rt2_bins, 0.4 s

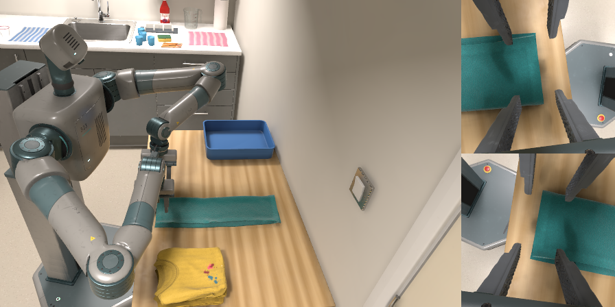R 379 -93 862, -7 25 -97, 96 28 0, 55. L 352 12 861, 1 -16 -99, -96 -27 4, 55. Base. Camera 704 -914 1798, -7 79 -61, 98 16 8

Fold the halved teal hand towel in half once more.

0 128 128 115 127 124 126 145 128 127 115 129 122 129 145 128 128 128
